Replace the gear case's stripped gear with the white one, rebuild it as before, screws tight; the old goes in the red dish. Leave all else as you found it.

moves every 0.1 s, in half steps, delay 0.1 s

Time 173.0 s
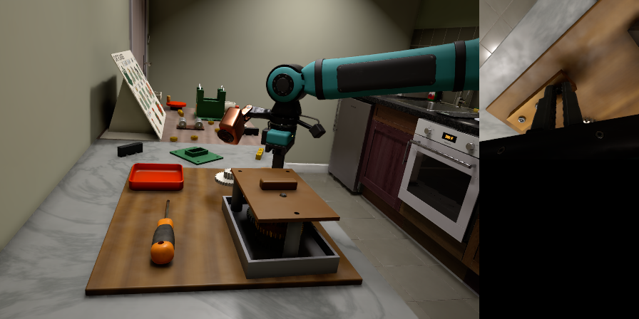C519 R529577441500600500466500406010

hold
hold
R502500500500500500500
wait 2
R502484500
R502464500
R502430500
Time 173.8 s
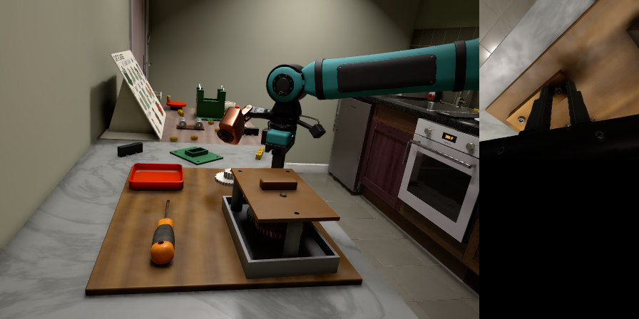C519 R529577441500600500466500406021

R504402498
R501380494500498500500
R500372486500496500511
R497382458500488500500
R492402426500480500500
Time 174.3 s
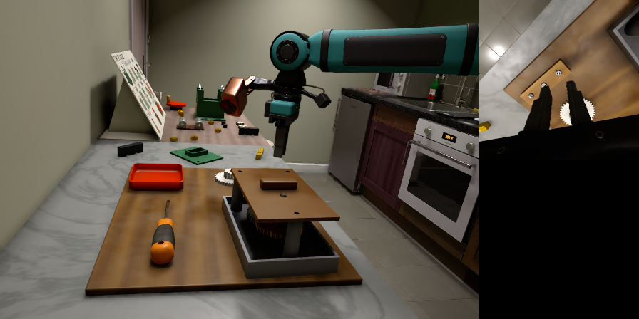C519 R529558441500600500467500406031

R488436395500472500500
R486466377500468500500
R485488367500464500500
R485496363500464500500
R483496363500462500500
